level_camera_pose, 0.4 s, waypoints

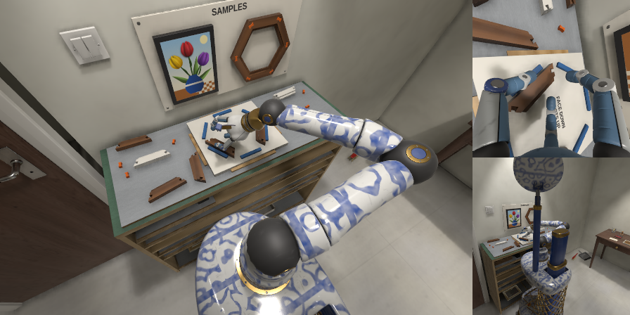R -61 560 509, -65 71 29, 18 -23 96, 54, tips 0 -35 147, 30 18 146, -30 17 147. Base. Head -28 54. Camera 659, 0 81 59, 100 0 0
R485640377435571529518477596054t500500500i500500500m500500500 B500500500 E500500

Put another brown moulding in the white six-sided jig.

Rt500499501 B498488500
